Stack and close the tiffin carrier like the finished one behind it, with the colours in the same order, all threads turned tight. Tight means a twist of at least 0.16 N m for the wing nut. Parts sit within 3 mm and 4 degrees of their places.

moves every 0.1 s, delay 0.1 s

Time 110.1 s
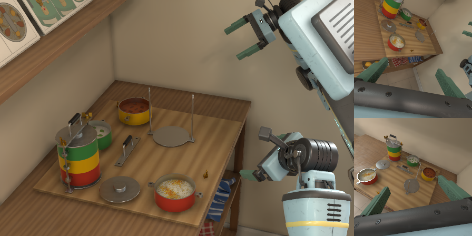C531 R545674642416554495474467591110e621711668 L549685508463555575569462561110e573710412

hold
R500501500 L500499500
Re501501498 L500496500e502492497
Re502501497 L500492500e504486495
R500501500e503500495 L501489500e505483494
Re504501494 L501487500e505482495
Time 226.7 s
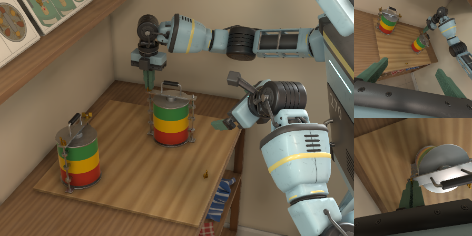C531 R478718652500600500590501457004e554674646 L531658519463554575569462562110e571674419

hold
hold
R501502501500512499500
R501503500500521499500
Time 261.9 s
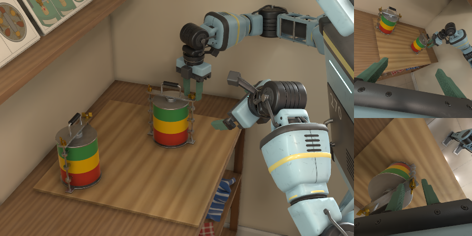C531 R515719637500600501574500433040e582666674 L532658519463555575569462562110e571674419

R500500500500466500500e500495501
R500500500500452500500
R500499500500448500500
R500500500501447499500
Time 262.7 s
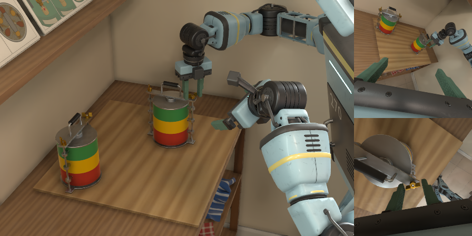C531 R515719637500600500582500557040e582665675 L531658519463555575569462562110e571674419

R500500500501447499500
R500500500501447499500e499496500
R500500500500447500500
R500500500500447500500
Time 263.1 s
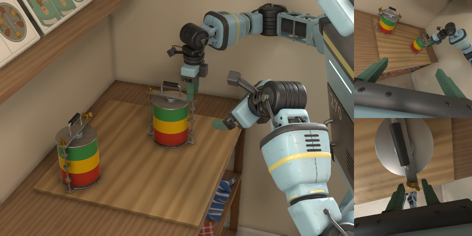C531 R515719637500600501517499599040e582664675 L532658519463554575569462562110e571674419

R500501500500447499500
R500500500501447499500
R500500500501447500500
R500500500500446500500
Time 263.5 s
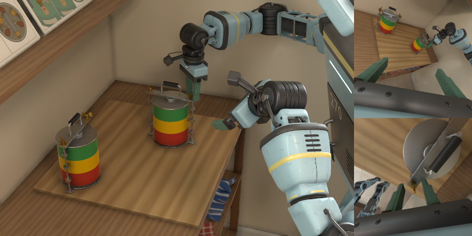C531 R515719637500600501441499581040e582664675 L531658519463555575569462562110e571674419

R500500500500447499500
R500500500500447499500e500496501
R500500500501447500500
R500499500501447500500
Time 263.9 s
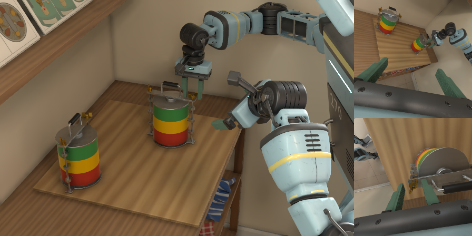C531 R515719637500600500401500513040e582663675 L531659519463555575568462562110e571675419

R500499500500447499500
R499500500500447499500
R499500500500447500500
R500500500500447500500
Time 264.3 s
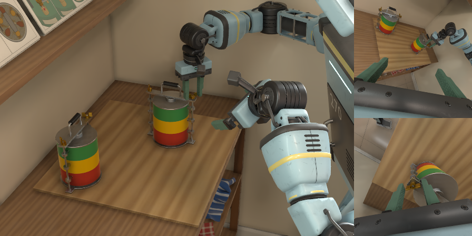C531 R515719637500600500422500438040e582663675 L532658519463555575569462562110e571674419

R501500500501447500500
R500500500501446499500e499496500
R500500500501446499500
R500500500500459500500
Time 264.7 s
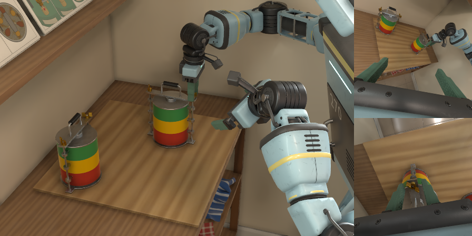C531 R515719637500600501491501400040e582662675 L532658519463555575569462562110e571674419

R500501500500481500500
R500500500500495500500
hold
hold
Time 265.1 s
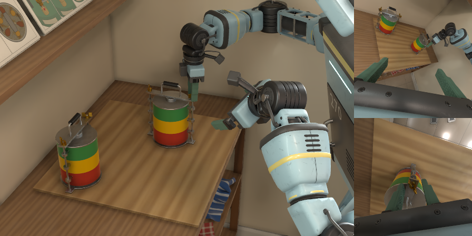C531 R515719637500600500519500402040e582662675 L532658519463555575569462562110e571674419

R500500500500501500461
hold
hold
hold
hold
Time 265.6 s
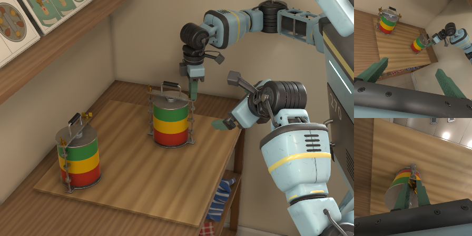C531 R515719637500600500518500402014e582662675 L532658520463555575569462562110e571674419

hold
R500500500500512500500
R500500500500533500500
R500499500499548500500
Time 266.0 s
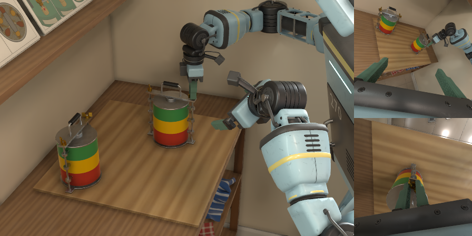C531 R515719637500600501495501400014e582662675 L532658519463555575569462562110e571674419

R500499500499552500500
R500499500499553500500
R500499500500553500500
R500500500500553501500e500498500
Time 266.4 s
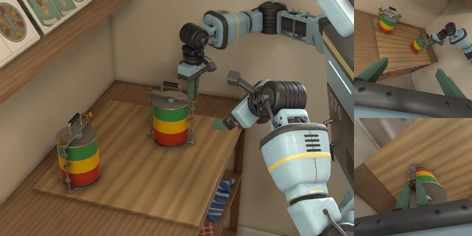C531 R515719637501600500425501434014e582663675 L531658519463555575569462562110e571674419

R500500500500554501500
R500500500499554501500
R500500500499553500500
R500500500500553500500
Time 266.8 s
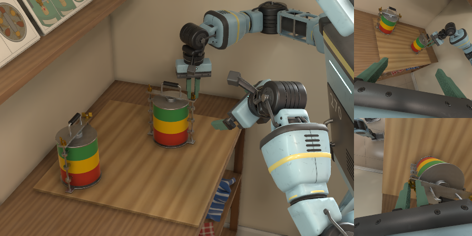C531 R515719637500600500400500508014e582663675 L532658519463555575569462562110e571674419

R500500500500553500500
R500500500500553501500
R500500500500553501500e501498501
R500500500500553500500
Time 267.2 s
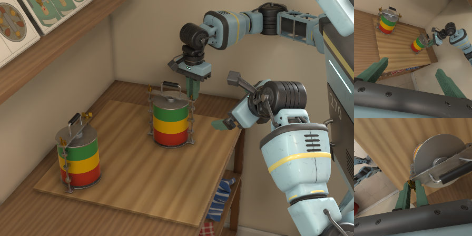C531 R515719637500600500436500577014e582663675 L532658519463555575569462562110e571674419

R500500500499554500500
R500500500499554501500
R500500500500553501500
R500500500500553500500
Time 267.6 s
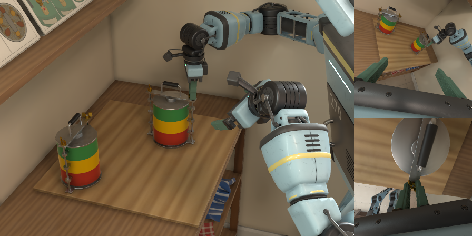C531 R515719637500600500512500599014e582664675 L532658519463555575569462562110e571674419

R500500500500553500500
R500500500500553500500
R500500500499553500500e500498500
R500500500499554501500
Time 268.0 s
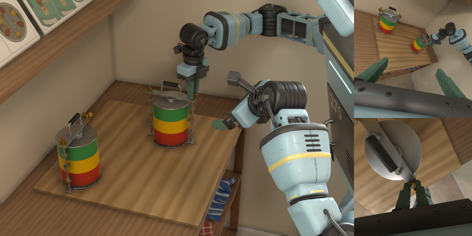C531 R515719637500600500579500561014e582664675 L532658519463555575569462562110e571674419

R500500500500554501500
R500500500500553500500
R500500500499553500500
R500500500499553500500
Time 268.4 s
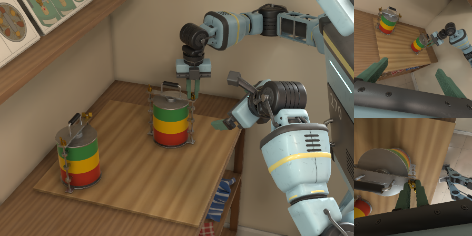C531 R515719637500600500599500485014e582665675 L531658519463555575569462562110e571674419

R500500500500553500500
R500500500500541500500
R500500500500520500500e500497501
hold
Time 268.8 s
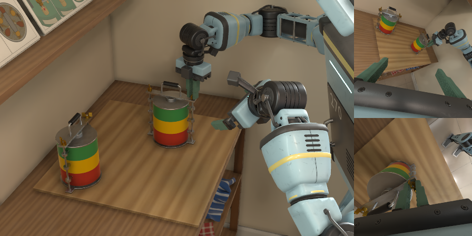C531 R515719637501600500575500434014e582665675 L532658519462555575569462562110e571674419

hold
hold
R500500500500500500526
hold
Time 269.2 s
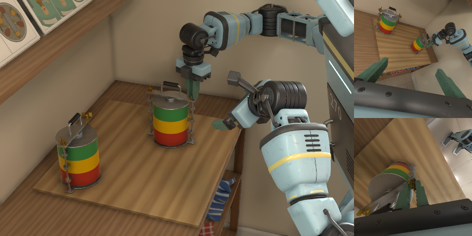C531 R515719637501600500575500433016e582665675 L532658519463555575569462562110e571674419

hold
hold
hold
hold
R500500500500489500500
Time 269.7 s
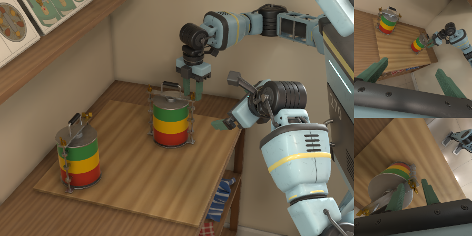C531 R515719637501600500575500433040e582665675 L532658519463555575569462562110e571674419

R500500500500468500500
R500500500500453500500
R500500500500449500500
R500500500500448500500
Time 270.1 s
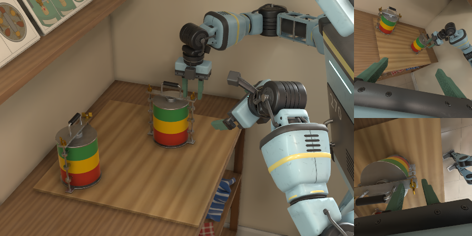C531 R515719637500600500599500488040e582665675 L532658519463555575569462562110e571674419

R500500500501448500500
R500500500501448500500
R500500500500449500500
R500500500500449500500e500496500
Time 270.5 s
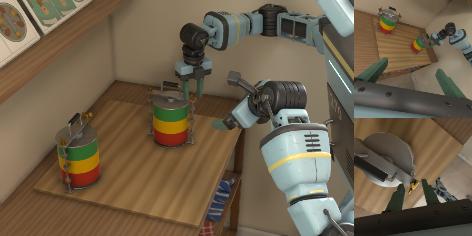C531 R515719637500600500579500561040e582665675 L532658519463555575569462562110e571674419

R500500500501448500500
R500499500501448500500
R500501500500448499500
R500500500500449499500
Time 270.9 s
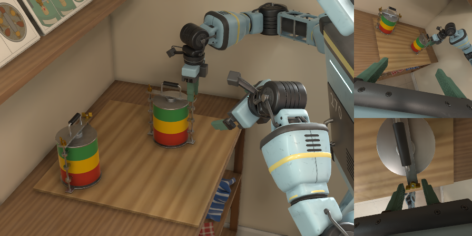C531 R515719637500600500513500599040e582664675 L532658519463555575569462562110e571674419

R500499500500449500500
R500499500500448500500
R500500500501448500500
R500500500501448500500e500496501
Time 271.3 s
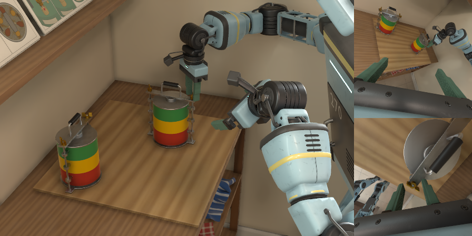C531 R515719637500600500439500579040e582664675 L532658519463555575569462562110e571674419

R500500500500448500500
R500500500500449499500
R500500500500449499500
R500501500500448500500
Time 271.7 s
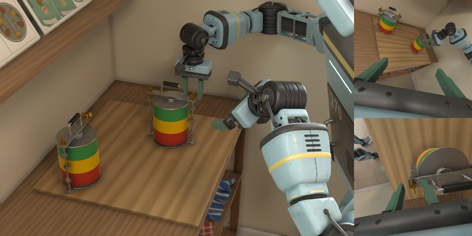C531 R515719637501600500401501514040e582663675 L532658519463555575569462562110e571674419

R500501500500448500500
R500500500501448500500
R500500500501449500500
R500500500500449500500
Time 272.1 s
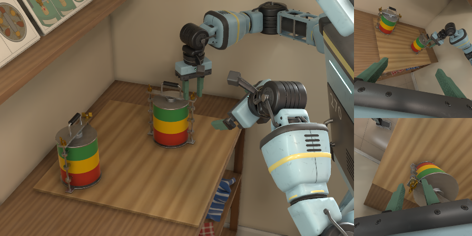C531 R515719637500600500420500440040e582663675 L532658519463555575569462562110e571674419

R500500500500448499500e499496500
R500500500501460499500
R500499500500481500500
R500500500500495500500
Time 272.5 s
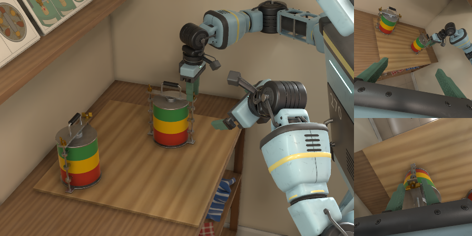C531 R515719637500600500464500407040e582662675 L532658519463555575569462562110e571674419

hold
hold
R500500500500500500461
hold
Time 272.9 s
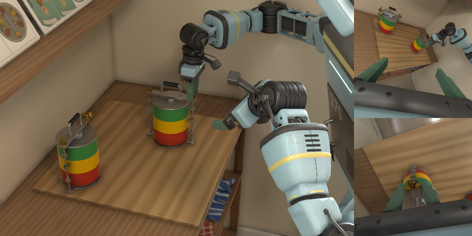C531 R515719637500600500464500407036e582662675 L532658519463555575569462562110e571674419

hold
hold
R500500500500512500500
R500500500499533500500
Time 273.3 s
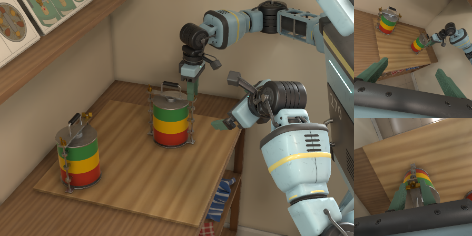C531 R515719637500600500458500409032e582662675 L532658519463555575569462562110e571674419

R500500500499547500500
R500500499500551500500
R500500499499551501500
R500500499499551501500
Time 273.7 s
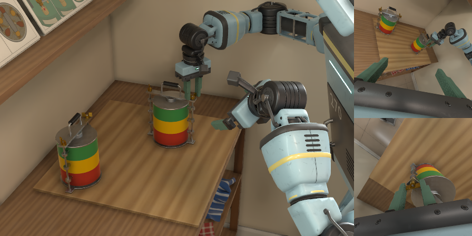C531 R515719637501600500408501461032e582663675 L531658520463555575569462562110e571674419

R500500500500552501500e501498501
R500500500500552501500
R500500500499552501500
R500501499499552501500
